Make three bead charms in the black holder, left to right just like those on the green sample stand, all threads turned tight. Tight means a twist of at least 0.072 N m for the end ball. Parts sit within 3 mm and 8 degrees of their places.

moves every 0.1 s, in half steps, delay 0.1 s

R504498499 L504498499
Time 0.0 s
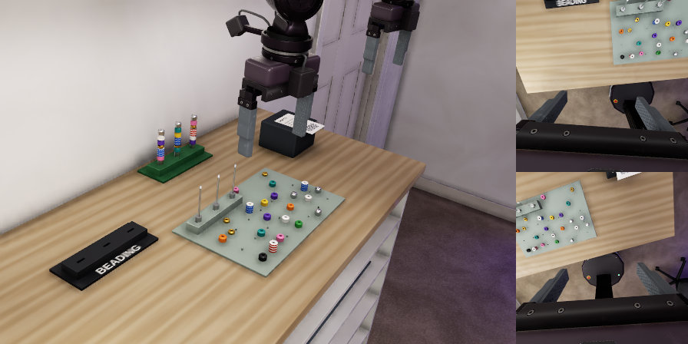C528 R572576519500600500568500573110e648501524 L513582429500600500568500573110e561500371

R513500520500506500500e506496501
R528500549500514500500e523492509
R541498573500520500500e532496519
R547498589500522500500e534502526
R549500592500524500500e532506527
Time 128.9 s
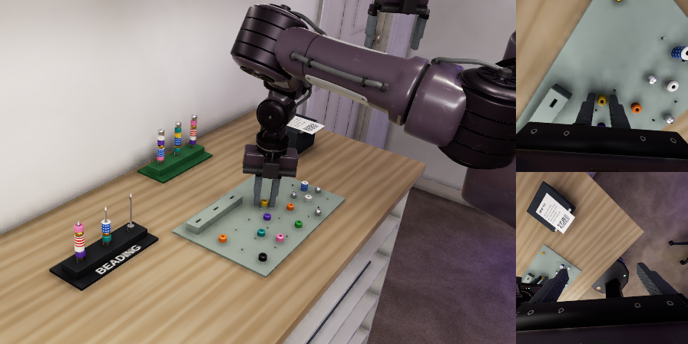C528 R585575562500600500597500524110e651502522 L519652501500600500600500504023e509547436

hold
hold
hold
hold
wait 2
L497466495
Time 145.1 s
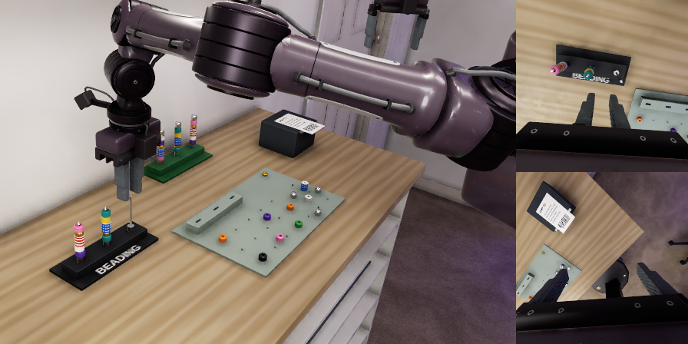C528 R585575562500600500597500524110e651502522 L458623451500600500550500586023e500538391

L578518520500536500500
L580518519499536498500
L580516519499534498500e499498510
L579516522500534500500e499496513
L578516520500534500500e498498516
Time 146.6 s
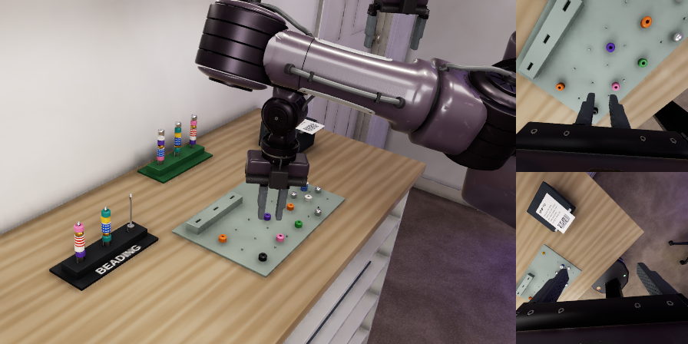C528 R585575562500600500597500524110e650502522 L521639468500600500600500504023e499540404

L521524503500510500500
L507518500
L502510499
hold
hold
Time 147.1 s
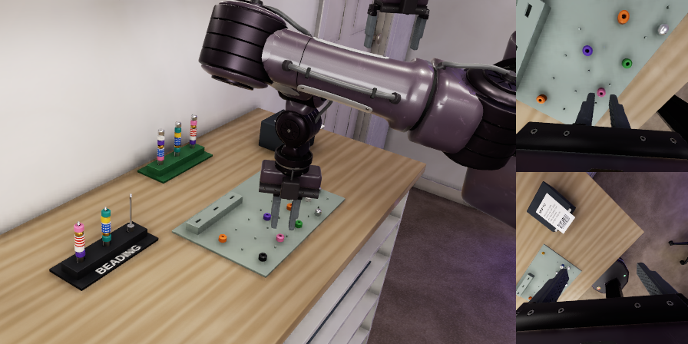C528 R585575562500600500597500524110e650502522 L527645469500600500600500496023e500541409

hold
hold
hold
L499498498
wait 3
L502520499
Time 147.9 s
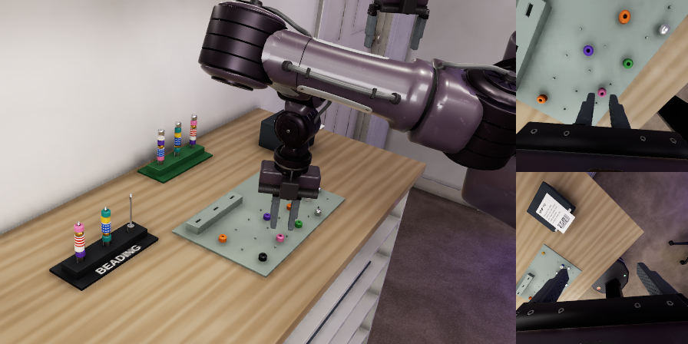C528 R585575562500600500597500524110e650502522 L526645469500600500600500496023e500541409

L502538499
L502534499
L502522499
L502510499
hold
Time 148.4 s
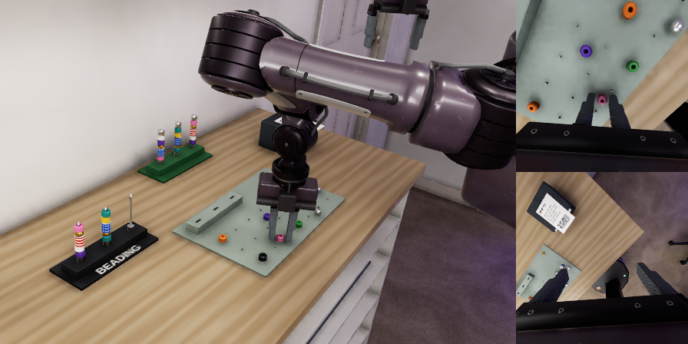C528 R585575563500600500597500524110e650502522 L526652469500600500600500496023e500545411

hold
hold
L502498499500500500477
hold
hold
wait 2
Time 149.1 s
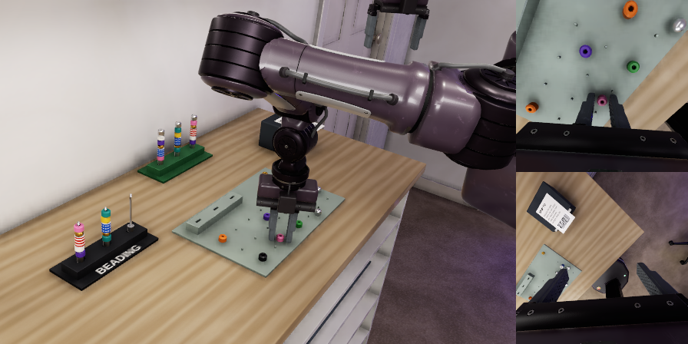C528 R585575562500600500597500524110e650502522 L526652469500600500600500496023e500545411

hold
hold
hold
L499470498500498500500
L491442497500496500500e501470483
L467440493500486500500e500470471
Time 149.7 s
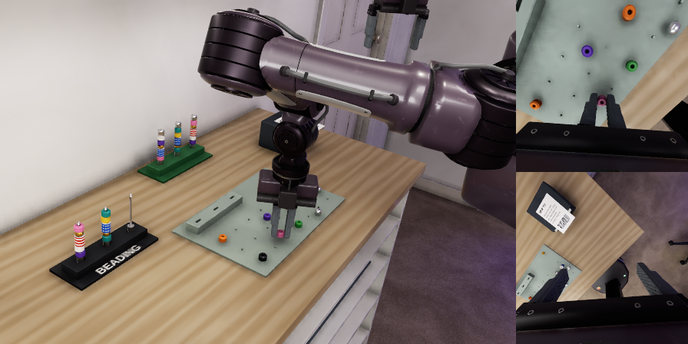C528 R585576563500600500597500524110e650502522 L526648469500600500600500497014e500544410

L443454490500474500500e498482465
L428464490500466500500e499492469
L426472489500466500500e499496474
L426474489500466500500e499496474
L427474488498466501500e501494483
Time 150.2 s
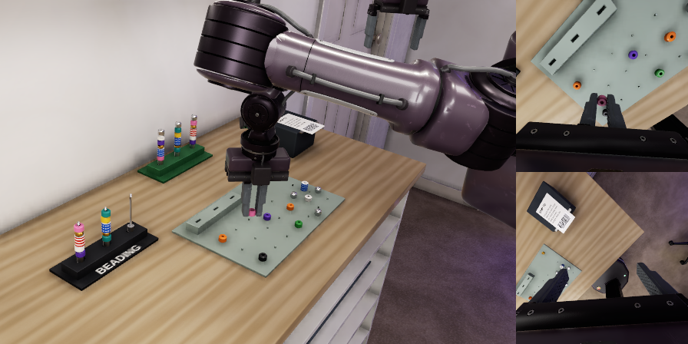C528 R585575562500600500597500524110e650502522 L508637467500600500597500523014e499539400

L430474489498466501500
L428472490501466502500
L427474491501466502500
L427474488500466500500
L428474490500468500500
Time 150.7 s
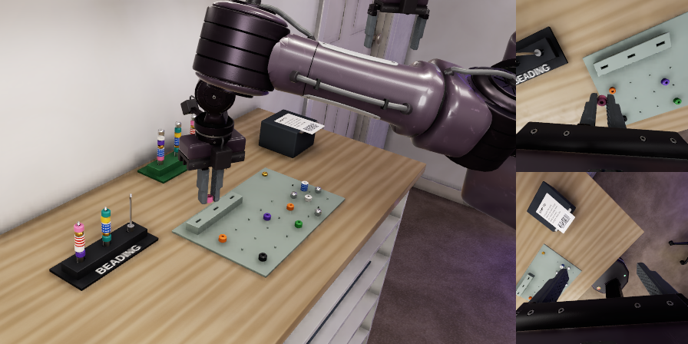C528 R585575562500600500597500524110e650502522 L488630464500600500584500554014e499538394

L428474490498468501500
L428474490498466501500e501490523
L428472490501466502500e501492523
L430472492501466502500e501494531
L433476489498468501500
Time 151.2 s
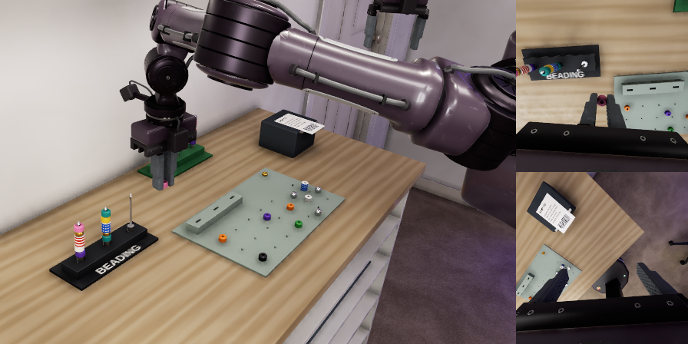C528 R585576562500600500597500524110e650502522 L467623462500600501563499578014e500537396

L444480492498474501500
L458484494501480502500
L475496495501486502500
L491506497
L499506498
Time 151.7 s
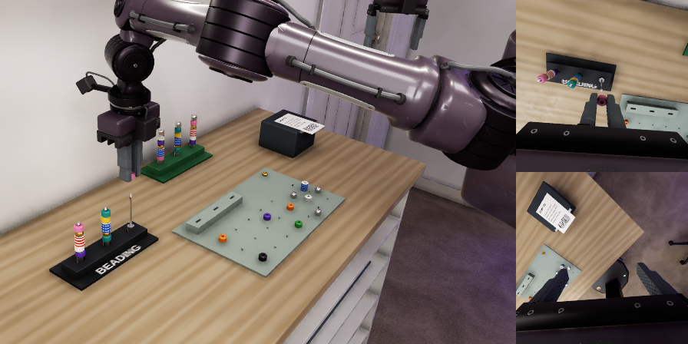C528 R585575562500600500597500524110e651502522 L454620460500600500546500589014e500537403

hold
hold
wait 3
L506496498
hold
hold
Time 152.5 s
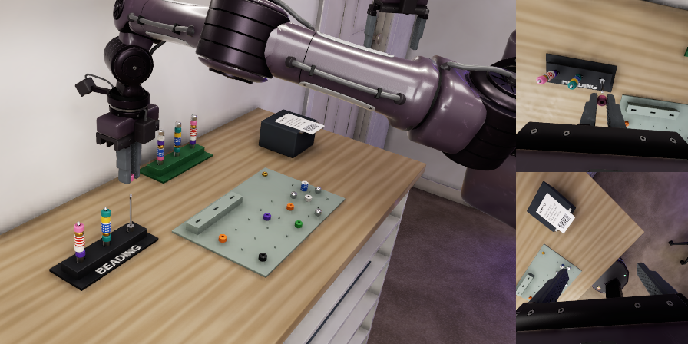C528 R585575562500600500597500524110e651502522 L454621460500600500546500589014e500537403

L504498499
hold
L504502499
L506518498
L506534498
L506538498
L504534499
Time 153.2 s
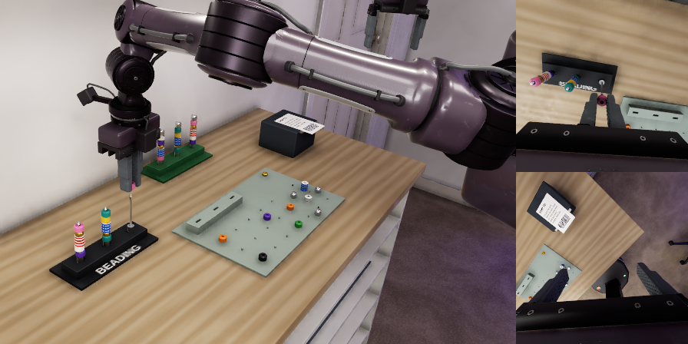C528 R585575562500600500597500524110e651502522 L454626460500600500546500589014e499539403

L504544499
L503554501
L503556498
L503550498e501520519
L503540498
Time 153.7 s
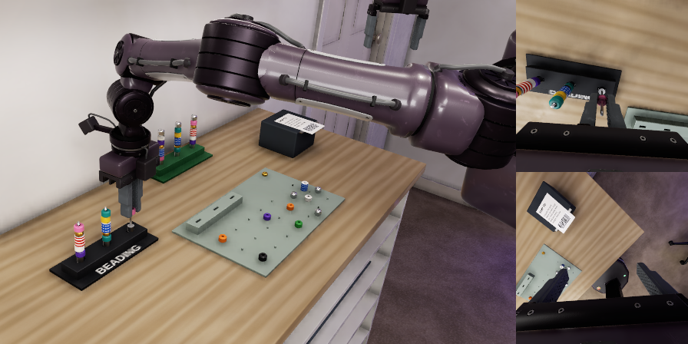C528 R585575562500600500597500524110e651502522 L454640460500600500546500589014e499545405

L504526499
hold
L504500499
hold
hold
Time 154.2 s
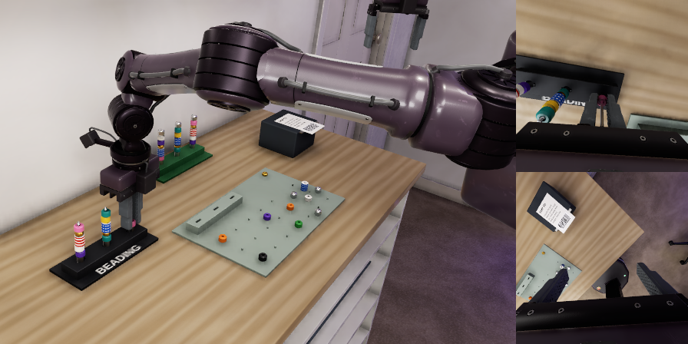C528 R585575562500600500597500524110e651502522 L454646460500600500546500589014e499548406

L503498498500500500510
L503498498500500500509
hold
hold
hold
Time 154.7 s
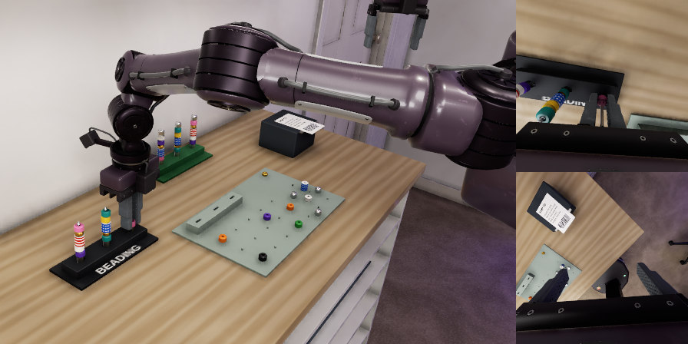C528 R585575562500600500597500524110e650502522 L454646460500600500546500589021e499548406

hold
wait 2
L503464501
L503430501
L507406503
L516406506
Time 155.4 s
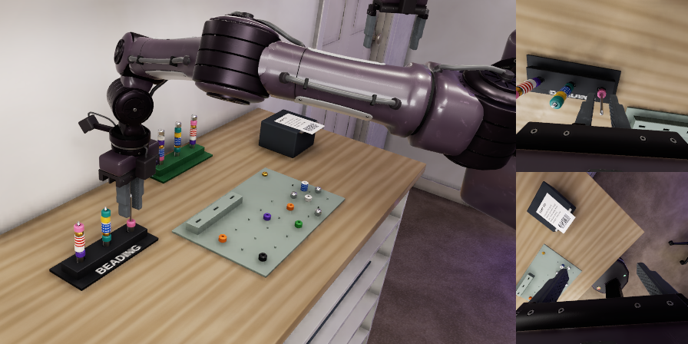C528 R585575562500600500597500524110e650502522 L454636461500600501546500589023e499544404

L544440526498508501500e506468513
L573480548497514499500
L586504558499516498500
L588514559500518500500
L588514559500518500500
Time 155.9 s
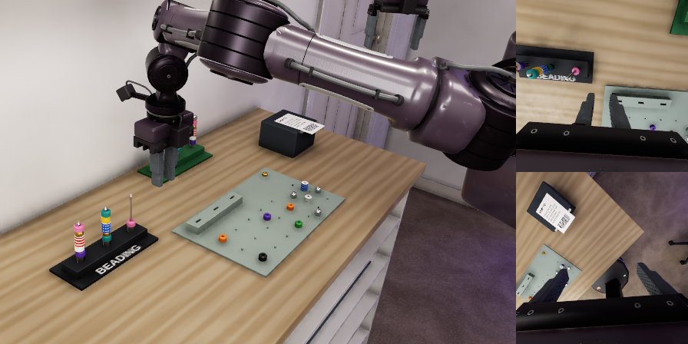C528 R585575562500600500597500524110e650502522 L470627471500600500555500584023e500538405

L589514558500518500500e508502548
L588516557500518500500e510502551
L586514558502516499500e512504554
L588514559502516499500e515506559
L588514559500518500500e520510566
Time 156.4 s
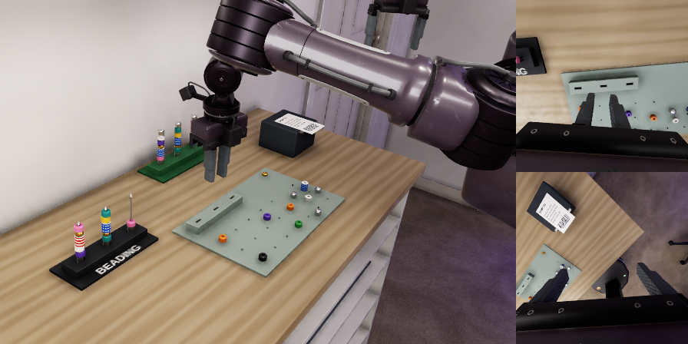C528 R585575562500600500597500524110e650502522 L494631488500600500568500573023e502539416

L586514558500518500500e524512568
L586514558500516500500e528510568
L586516558502516499500e533508567
L586514558502518499500
L585514556500518500500
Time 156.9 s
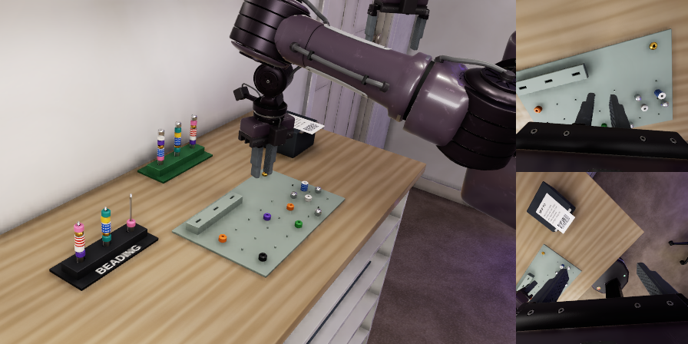C528 R585575562500600500597500524110e650502522 L518636505500600500579500561023e508541433

L585514556500516500500
L581514554500516500500
L573514548502516499500
L555518536503512501500e544512545
L536524522501506502500
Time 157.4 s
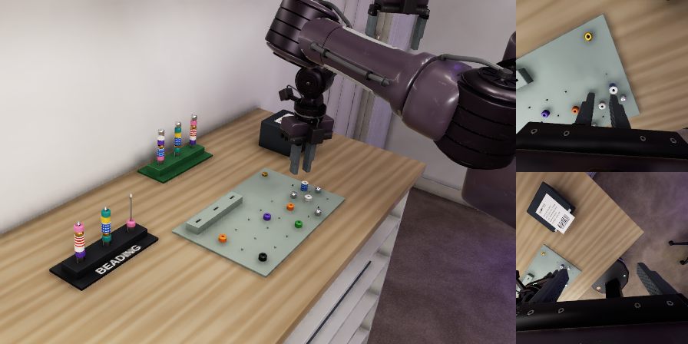C528 R586576563500600500597500524110e650502522 L539640520500600500588500548023e521545450

L518522509
L506518501502502499500
hold
hold
L499498496
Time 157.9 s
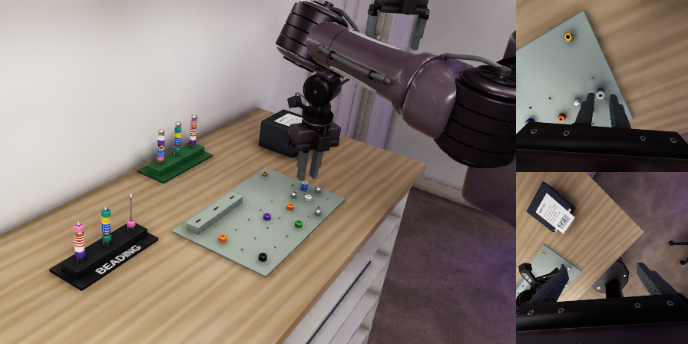C528 R585576563500600500597500524110e651502522 L543645522500600500589500546023e526548455

hold
hold
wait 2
L497500495
hold
hold
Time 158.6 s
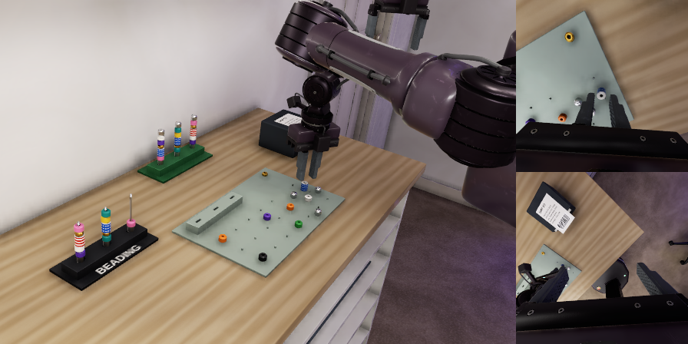C528 R586575563500600500597500524110e651502522 L542645522500600500589500546023e525548454

hold
L499516496
L499530496
L501530497
L501520497
hold
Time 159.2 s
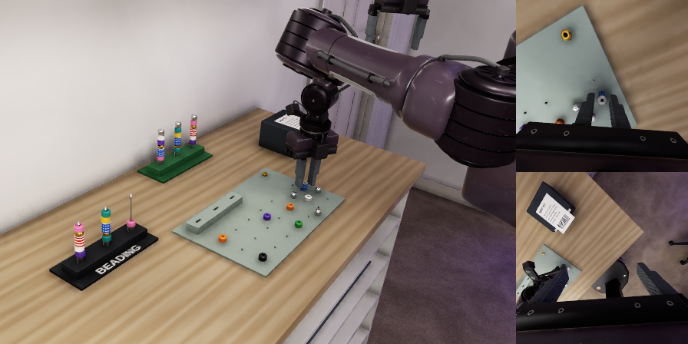C528 R586575563500600500597500524110e651502522 L542650522500600500589500546023e526551455

L499500496
hold
hold
L501500497500500500477
hold
hold
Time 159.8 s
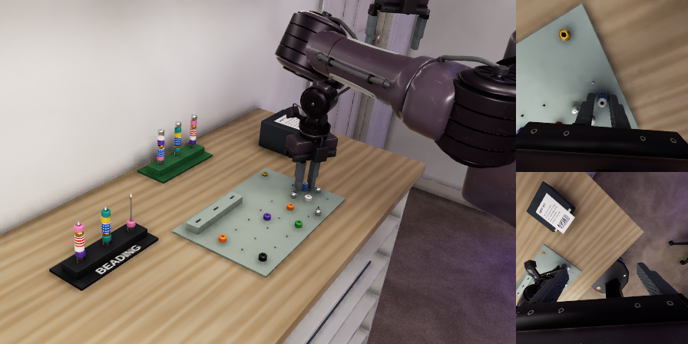C528 R586575563500600500597500524110e651502522 L542652522500600500589500546023e526552455

L499498496
hold
hold
hold
hold
L497468495500498500500
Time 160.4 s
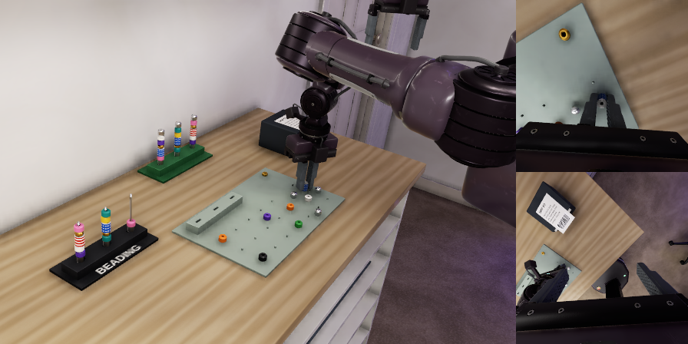C528 R586575563500600500597500524110e651502522 L542652522500600500589500546014e526552455

L488438489
L463440469500492500500e471462471
L435456449500486500500
L420468441500484500500
L419474439499484498500
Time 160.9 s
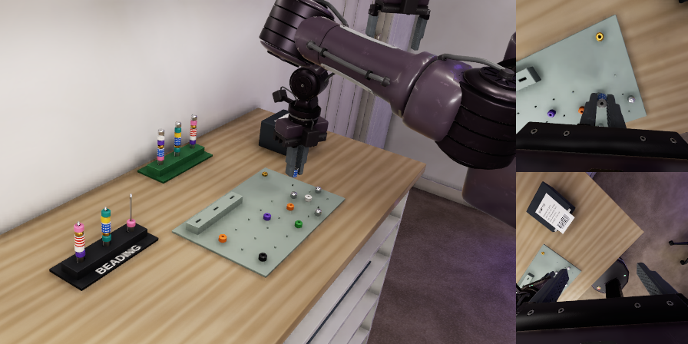C528 R586575563500600500597500524110e651502522 L532639515499600501585500552014e519544448

L417476437499484498500
L419476439500484500500e465482439
L419476439500482500500
L419476439500482500500
L419478439498484501500
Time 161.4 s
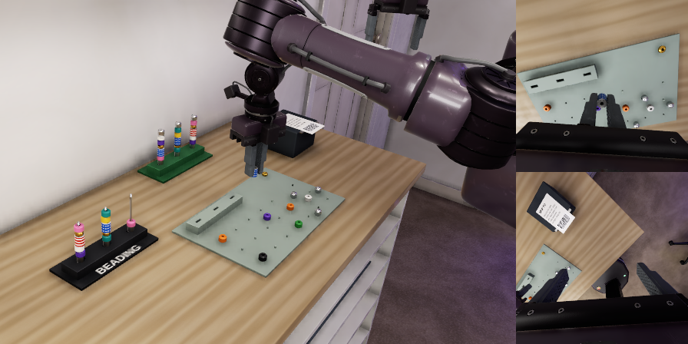C528 R585575562500600500597500524110e651502522 L509633498500600500575499566014e506540429

L419478439498484501500
L418476442500482500500e487492456
L420476441500482500500e491488458
L420476441500484500500
L420476441498484501500
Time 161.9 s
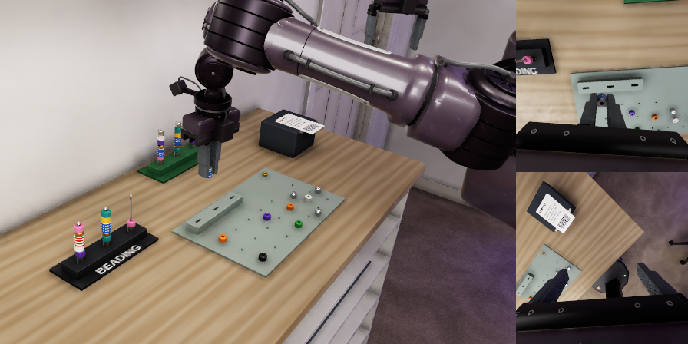C528 R585576562500600500597500524110e651502522 L485627482500600500564500577014e501537413

L420476441499482503500
L420476441501484502500
L424478443500484500500
L430478446498484501500e501492502
L442482457498488501500
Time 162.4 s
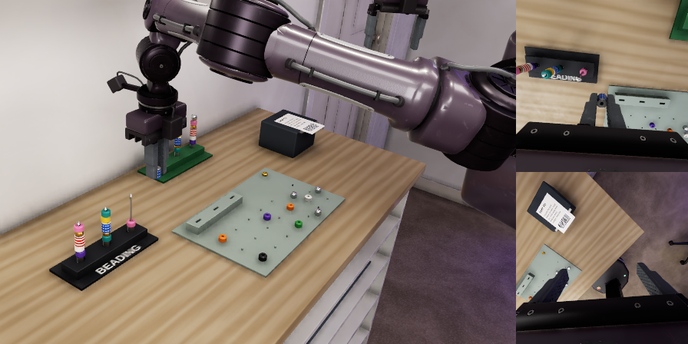C528 R585575562500600500597500524110e650502522 L463621466500600500551500586014e500537403

L458486470500492500500
L478500481
L493508490499498503500
L499506496499498503500
hold
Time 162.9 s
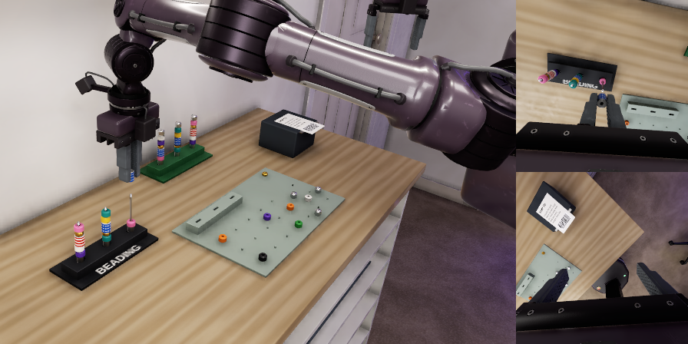C528 R585575562500600500597500524110e650502522 L454620460500600500546500589014e500537403

hold
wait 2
L507498500
L508498502
hold
hold
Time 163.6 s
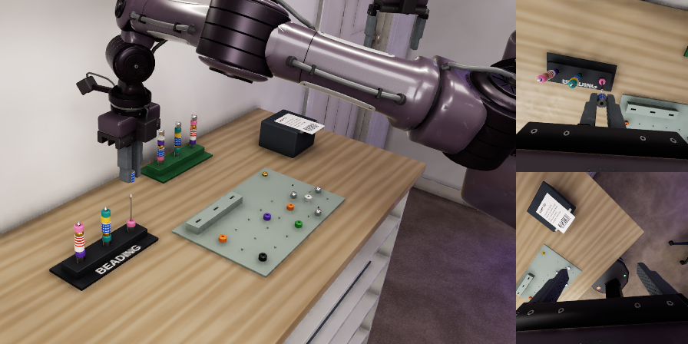C528 R585575562500600500597500524110e651502522 L454620460499600500546500589014e500537403

hold
L504516499
L506534498
L503534498
L503530498
L504536499
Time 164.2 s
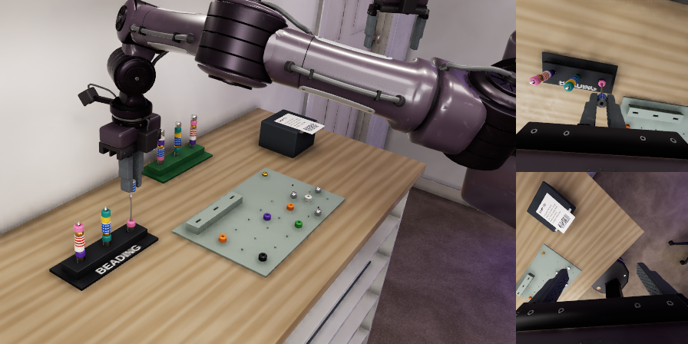C528 R585575562500600500597500524110e650502522 L454626460500600500545500589014e499539403

L503546498
L502548499
L504544499
L504532499
L503520498
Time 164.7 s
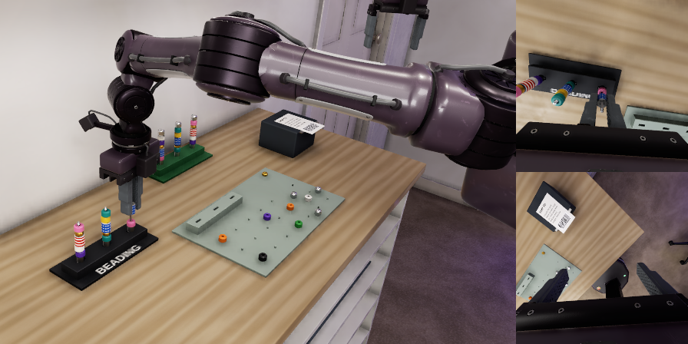C528 R585575562500600500597500524110e651502522 L454639460500600500546500589014e499545404

L503508498
L504502499
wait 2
L503498498500500500510
L503498498500500500509
hold
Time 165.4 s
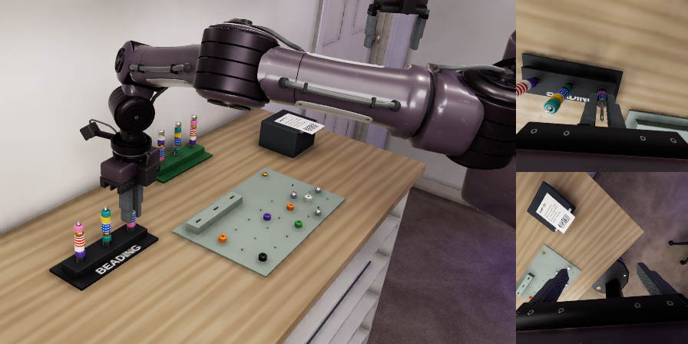C528 R585575562500600500597500524110e650502522 L454642460499600500546500589014e499547405

hold
hold
hold
hold
hold
L503464501e503480508
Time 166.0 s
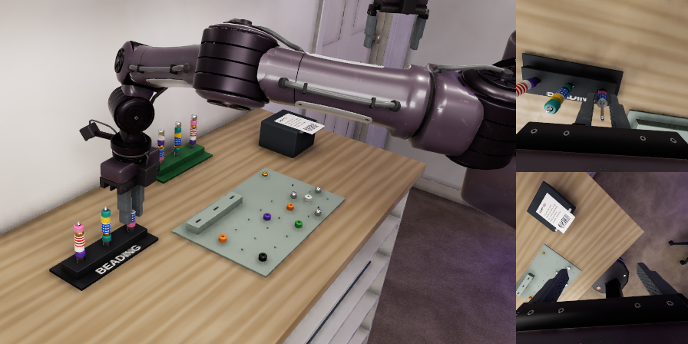C528 R585575562500600500597500524110e650502522 L454642460500600500545500589023e499547405

L504428502e504464507
L509406506500502500500
L522406514500504500500
L541438540501508502500
L560478566501514502500
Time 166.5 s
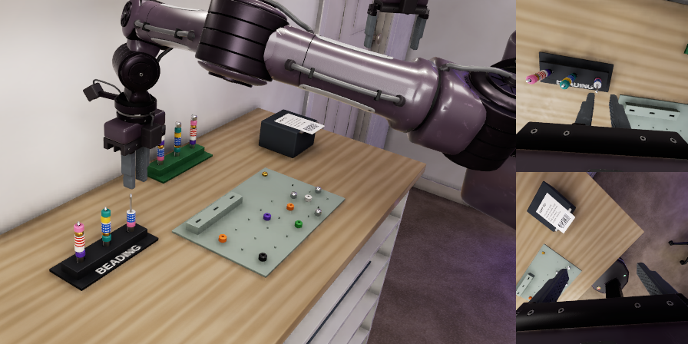C528 R585575562500600500597500524110e651502522 L457622463499600501547500588023e500538403

L571506578499518503500e508494552
L573520581499518503500
L573522581501518502500
L573522577504518502500
L571522578504518502500
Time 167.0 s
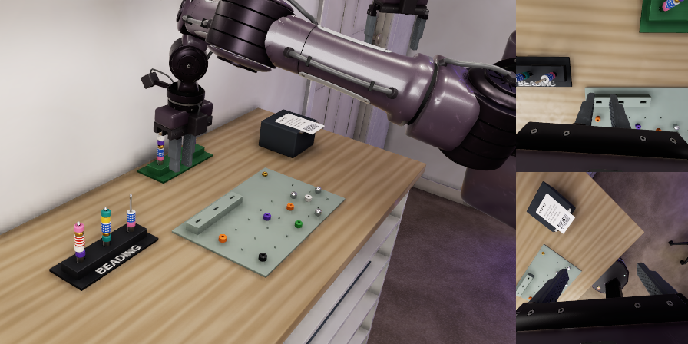C528 R585576563500600500597500524110e650502522 L476625485497600502561501579023e502537414

L571522578502518503500
L571522578502518503500e528510575
L571522578503518501500e533510574
L573522577503518501500e537516574
L571522578504518502500e543522575
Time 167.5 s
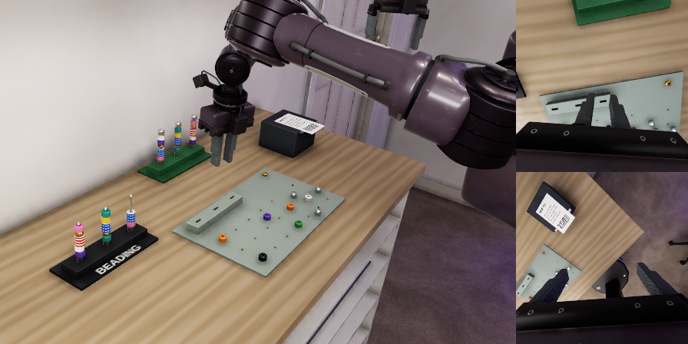C528 R585575563500600500597500524110e651502522 L495632507496600504574500567023e508540431

L571522578504518502500e550522575
L570522576504518502500e557522575
L566520571504516502500
L560520566504514502500
L547524548501512502500
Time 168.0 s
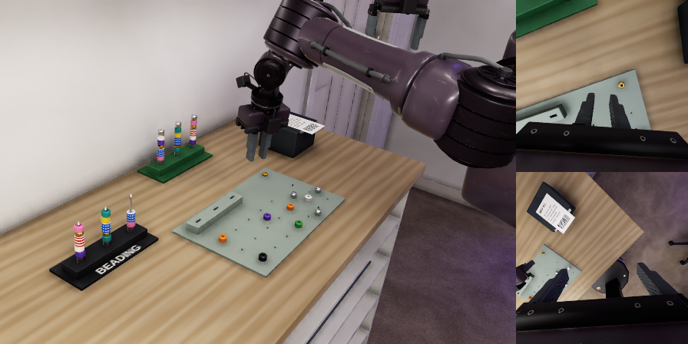C528 R586575563500600500597500524110e651502522 L514639529495600508584500554023e521545450

L530524531501508502500
L514522514503504501500
L506518501
L499510496
hold
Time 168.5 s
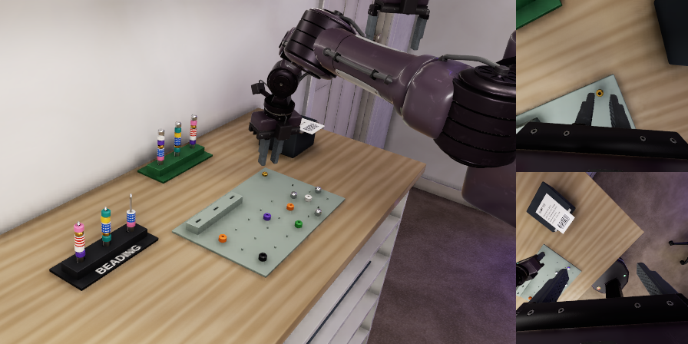C528 R586575563500600500597500524110e651502522 L520645535495599509587500549023e530551458

hold
hold
hold
hold
L497498492
L496498491
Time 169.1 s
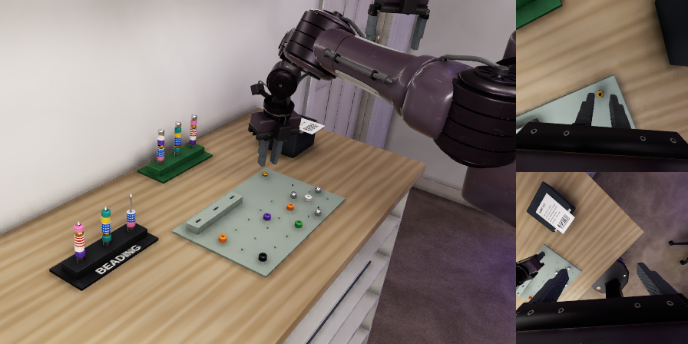C528 R586575563500600500597500524110e651502522 L520645535495599509587500549023e530551458

hold
hold
hold
L502518496
L502536496
L501536494
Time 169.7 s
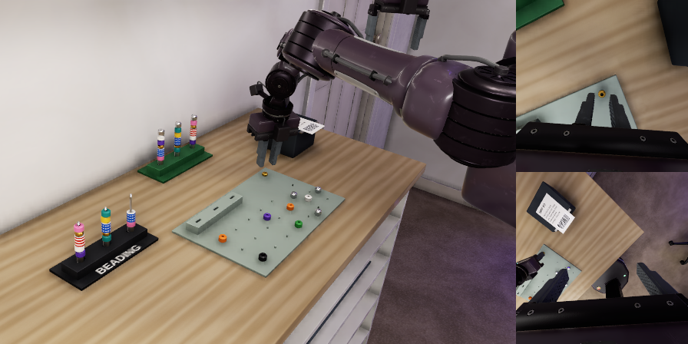C528 R586575563500600500597500524110e651502522 L519647535495599509587500550023e530552458

L499522496
L501510494
hold
hold
hold
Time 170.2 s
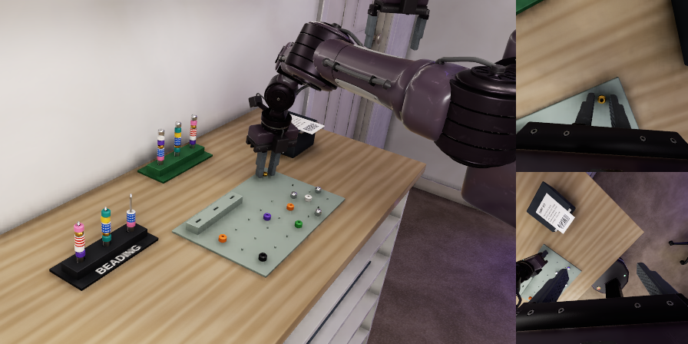C528 R586576563500600500597500524110e651502522 L520653535495599509587500550023e531556459

L499498496500500500477
hold
hold
hold
hold
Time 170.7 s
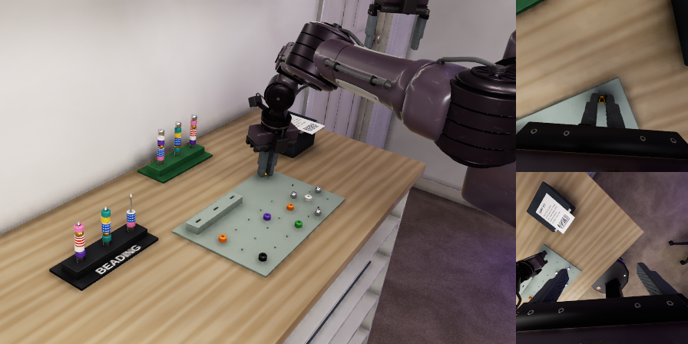C528 R586575563500600500597500524110e651502522 L519652535495599509587500550012e531556459

hold
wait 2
L500466493
L493436486500498500500e484456491
L469432461500492500500
L450448435500486500500
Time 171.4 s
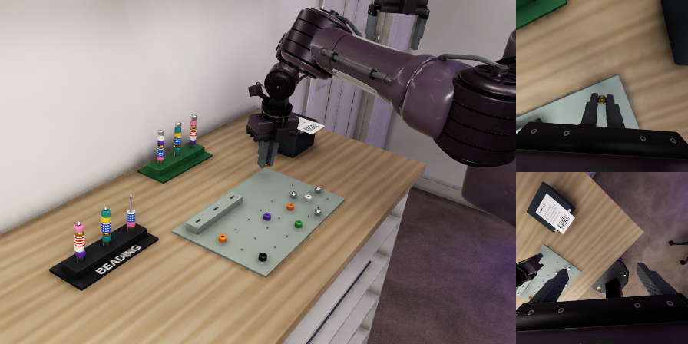C528 R586575563500600500597500524110e651502522 L518644533494599509586500551012e528551457

L435462421499484498500
L430472417499484498500
L431476418500482500500
L433476417500482500500e460484436
L434474419500482500500e466482434
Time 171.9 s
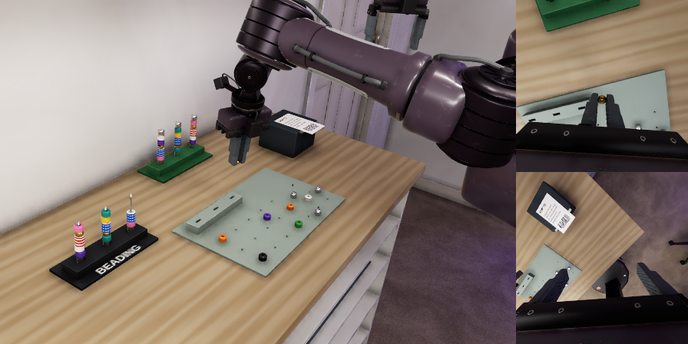C528 R585575562500600500597500524110e651502523 L500635512493599508577500564012e511543438

L435474416500482500500e470486433
L433474417500482500500e475490437
L431476418499482498500e481492438
L432476420500482500500
L434476419498482501500
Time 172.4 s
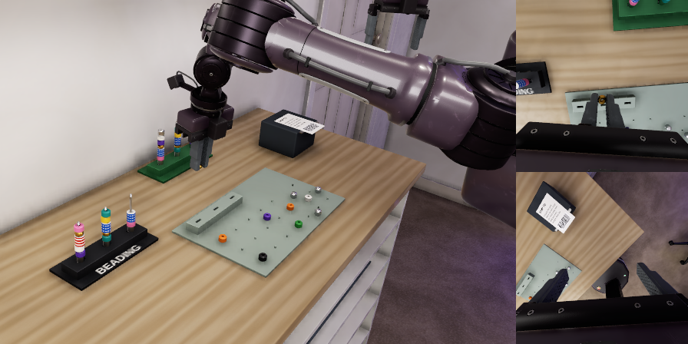C528 R585575562500600500597500524110e651502522 L480628490493599507565499576012e502538417

L434474419498484501500
L435474421500484500500
L436474422500482500500e498492461
L440476427500484500500
L450482439498486501500
